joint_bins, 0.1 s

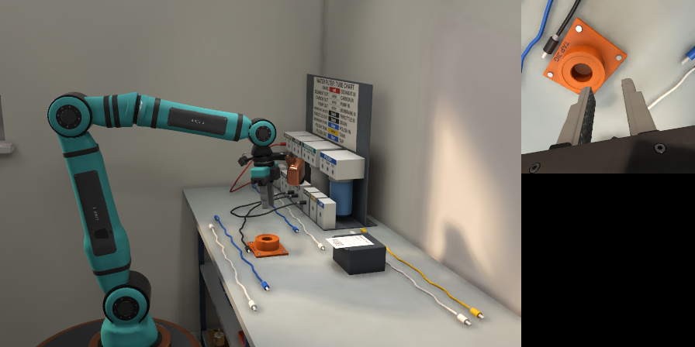R joints 9 -16 118 -4 73 35, 496 -87 135, 8 -8 -99, 68 73 0, 29. Camera -33 -1621 623, 30 92 -24, 95 -31 0

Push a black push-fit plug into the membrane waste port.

126 127 130 124 129 145 68
